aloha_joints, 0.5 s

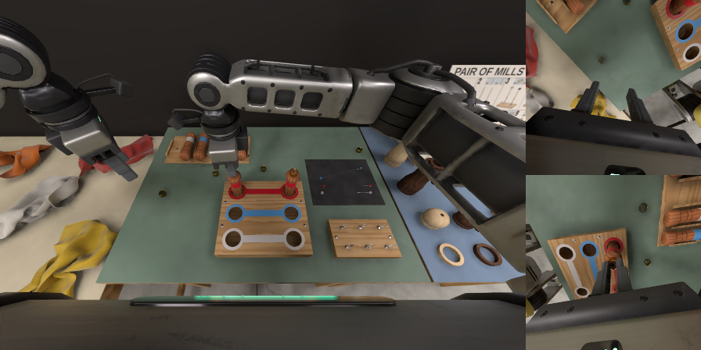R joints 81 2 -85 92 81 -95 -6, 369 75 148, 0 0 -100, 100 10 0, 12. L joints 54 69 -43 127 87 -107 2, 340 290 196, 0 0 -100, -76 -64 0, 50. Torso joints 475. Base. Head 0 55. Camera 112 0 487, 57 0 -82, 0 -100 0
[0.937, 1.205, -0.750, 2.212, 1.525, -1.872, 0.039, 0.45, 1.420, 0.034, -1.487, 1.604, 1.421, -1.652, -0.111, 0.11, 0.475, 0.000, 0.000, 0.000, 0.001, 0.959]

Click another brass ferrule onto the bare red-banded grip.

[0.938, 1.201, -0.752, 2.201, 1.522, -1.873, 0.032, 0.45, 1.387, 0.030, -1.515, 1.583, 1.388, -1.622, -0.126, 0.11, 0.474, 0.000, 0.000, 0.000, 0.000, 0.958]
